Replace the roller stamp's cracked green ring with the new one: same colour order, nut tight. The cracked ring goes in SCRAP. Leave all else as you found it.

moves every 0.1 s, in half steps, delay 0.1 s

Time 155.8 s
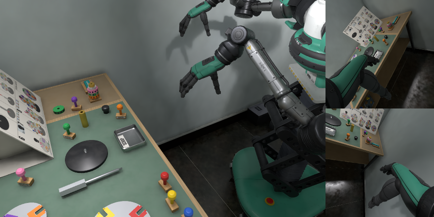C537 R534602522500600500400500507096t515488623i521606624m504606625r487607622l472604602e605591582 L530615428500600501600500493096t515512623i521394624m504394625r488393622l472396602e598608365

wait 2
Ri501500500r500489501l500498501
Ri502500500m501500500r500458494l502476507
Rm502500500r502437467l506446496
Rm502500500r503451448l507440468
Ri501500500l505464455
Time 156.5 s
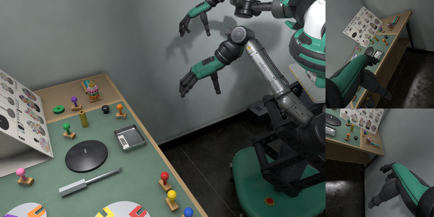C537 R534602522500600500400500507096t515488623i523605624m505606625r488560612l475574609e605591582 L530615429500600501600500493096t515512623i521394624m504394625r488393622l472396602e598608365

Rl501491466
Rl500501485
Rr500501495
R500492500l500500497 L500492500
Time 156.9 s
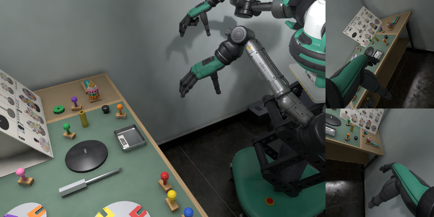C537 R534602522500600500400500507096t515488623i524605624m506606625r490539570l479539562e605591582 L530615429500600501600500493096t515512623i521394624m504394625r488393622l472396602e598608365

R502478501e501498490 L502478501e502490507
R502460501499500502500e502488484 L502460501499500502500e507476512
R502446499e503476480 L502446499e509462513
R504444499e500470479 L502442499e505460514
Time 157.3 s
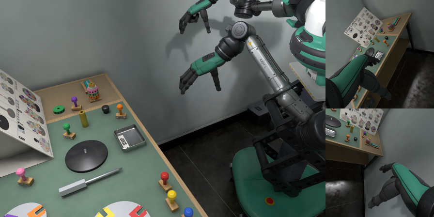C537 R534597522500600500400500507096t515488623i524605624m506606625r490540566l478539559e604590580 L530610429499600501600501493096t515512623i521394624m504394625r488393622l472396602e598606366

R502448501e501468482 L500448500e505460514
R498458501e504468487 L500460500e507462510
R498464499e504470487 L500464500e508464508
R500464500e504474487 L500464500e507466510
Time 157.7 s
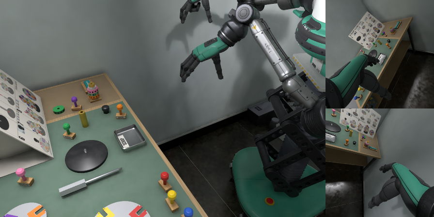C537 R535586522500600500400500507096t515488623i524605624m506606625r490540566l478539559e605583577 L530600428499600501600501493096t515512623i521394624m504394625r488393622l472396602e599597369

R500470500e506478485 L500470500e509470511
R500484500501500498500e508488486 L500484500501500498500e512480510
R498498499e503500490 Le507494506
L498502501
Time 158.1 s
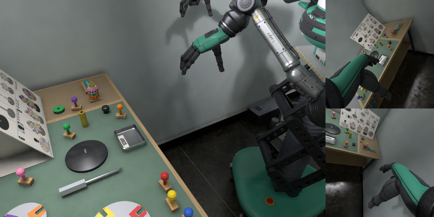C537 R535580522500600500400500507096t515488623i524605624m506606625r490540566l478539559e606579574 L530594428500600501600501493096t515512623i521394624m504394625r488393622l472396602e601591371

hold
hold
hold
B501500501
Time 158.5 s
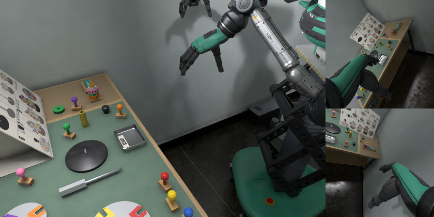C537 R534581522501600500400501507096t515488623i524605624m506606625r490540566l478539559e606579573 L530594429500600501600500493096t515512623i521394624m504394625r488393622l472396602e601591371

B504499504
R500498500 B509499509
B514498513
B519498517
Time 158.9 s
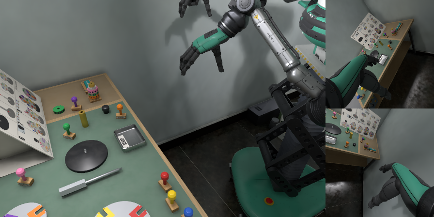C537 R533581521500600500400500506096t515488623i524605624m506606625r490540566l478539559e603579573 L529594427500600501600500495096t515512623i521394624m504394625r488393622l472396602e601591371

B523497521
B527497526
B530496529
B534496532
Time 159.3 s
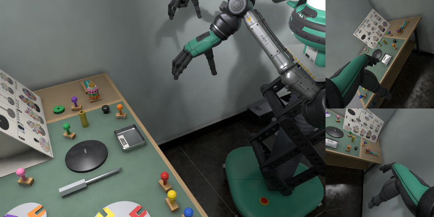C537 R520581515500600500400500500096t515488623i524605624m506606625r490540566l478539559e588579571 L523594422500600501600500500096t515512623i521394624m504394625r488393622l472396602e598591370

B536496534
L498500499 B539496537
B541496539
B543495540
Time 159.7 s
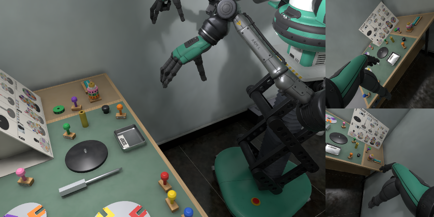C537 R502581504501600500400501490096t515488623i524605624m506606625r490540566l478539559e563579567 L513594411500600501599500510096t515512623i521394624m504394625r488393622l472396602e593591367

B543495541
B543495541
B543496541
B543496540
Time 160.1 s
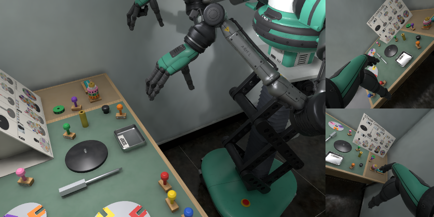C537 R481581488501600500402501478096t515488623i524605624m506606625r490540566l478539559e534579558 L503594398500600501598500522096t515512623i521394624m504394625r488393622l472396602e588591363

B542495540
B540495538
B538496536
B535496533
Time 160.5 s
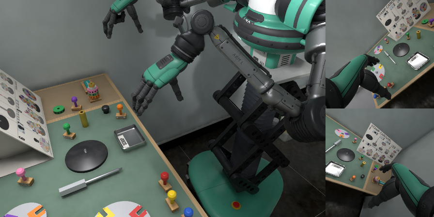C537 R462581470501600500406501467096t515488623i524605624m506606625r490540566l478539559e508579546 L495594383500600501594500533096t515512623i521394624m504394625r488393622l472396602e583591359

B532496530
B528497527
B525497524
B521497520
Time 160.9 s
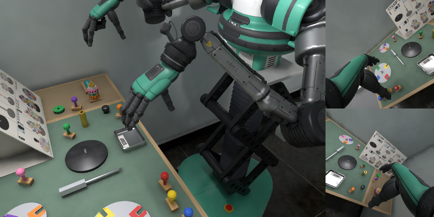C537 R449581455501600500409501459096t515488623i524605624m506606625r490540566l478539559e488579535 L489594371500600501591500541096t515512623i521394624m504394625r488393622l472396602e580591355

B516498515
B511499511
B507499507
hold
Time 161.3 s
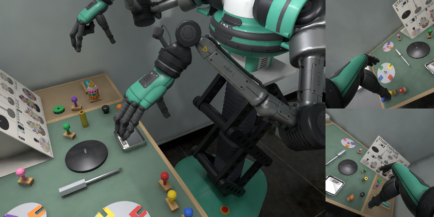C537 R443581447501600500411501455096t515488623i524605624m506606625r490540566l478539559e478579528 L487594365500600501589500546096t515512623i521394624m504394625r488393622l472396602e578591352

hold
hold
hold
hold
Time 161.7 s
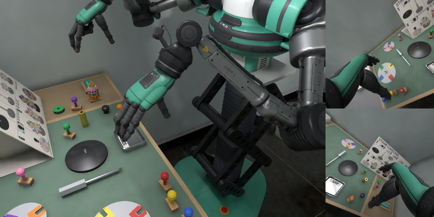C537 R443581446500600500411501454096t515488623i524605624m506606625r490540566l478539559e477579527 L487594364499600501589500546096t515512623i521394624m504394625r488393622l472396602e578591352

hold
R498502499
R495508503498498499500
R488518507497496497500e510520507
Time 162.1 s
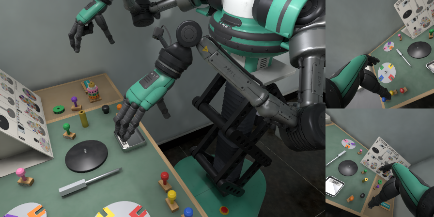C537 R442581446500600500411501454096t515488623i524605624m506606625r490540566l478539559e477579527 L487594364499600501589500546096t515512623i521394624m504394625r488393622l472396602e578591352

R480530513495496496500e519536507
R469542521493496496500e528546512
R463556529493496496500e534550520
R457568542494496498500e543554524
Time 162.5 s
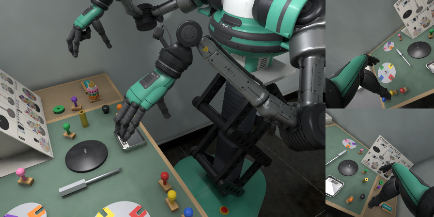C537 R438587448503600497412501452096t515488623i524605624m506606625r490540566l478539559e480585529 L487594364499600501589500546096t515512623i521394624m504394625r488393622l472396602e578591352

R453578556494498498500e550556528
R454584568496500501500e557554533
R457590581499502502500e561550536
R463590589503504505500e563542536
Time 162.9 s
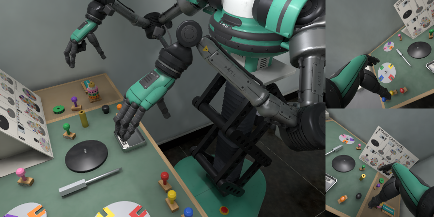C537 R429603459505600493413500450096t515488623i524605624m506606625r490540566l478539559e491597535 L487594364499600501589500546096t515512623i521394624m504394625r488393622l472396602e578591352

R470586593507506504500e561534536
R477578591509506505500e555526532
R486564581509504505500e546520527
R490548566507504504500e536514520
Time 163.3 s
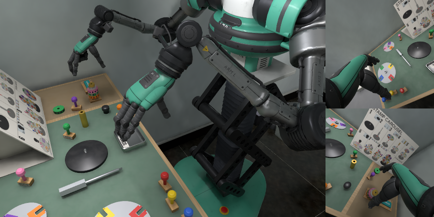C537 R423621478502600496412500453096t515488623i524605624m506606625r490540566l478539559e503604542 L487594364499600501589500546096t515512623i521394624m504394625r488393622l472396602e578591352

R495530542e523508513
R499514520
R501504504502500501500
hold
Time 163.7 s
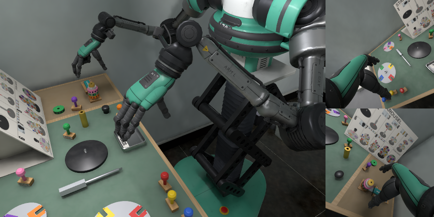C537 R421628488500600499411500454096t515488623i524605624m506606625r490540566l478539559e509606545 L487594364499600501589500546096t515512623i521394624m504394625r488393622l472396602e578591352

R501498498
R500498500
hold
R500500500500510500500t500503501i500494501m500497500 L502500499
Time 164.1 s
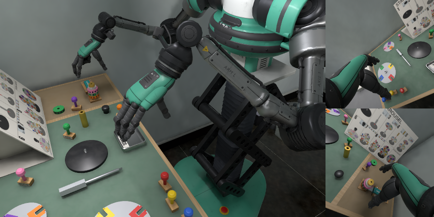C537 R421628488500600500411500454096t515488623i524605624m506606625r490540566l478539559e509606545 L487594364499600501589500546096t515512623i521394624m504394625r488393622l472396602e578591352

R499508498501544498500t500509501i500488501m500491500 L515500490
R498516493501580498500t500512501i500486500m500488500 L531498478
R496516491500600500500t500512500i500489500m500488500 L548498463
R498514493500606500500t500511500i500488500m500488500 L560498454
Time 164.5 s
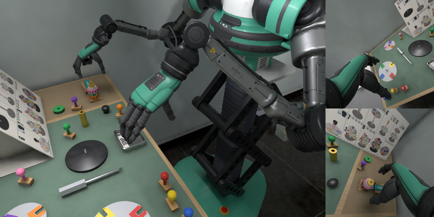C537 R421630488501600500400501490080t515499624i524591625m506596625r490540566l478539559e509609541 L491594361499600501589500546096t515512623i521394624m504394625r488393622l472396602e581591351

R497514495500606500500t500512500i500487500m500488500 L565500452
R499514496502606499500t500514500i500488500m500488500 L560500456
R500514494502606499500t500512500i500490500m500488500 L547498465
R498512493502604499500t500510500i500495500m500489500 L534498476
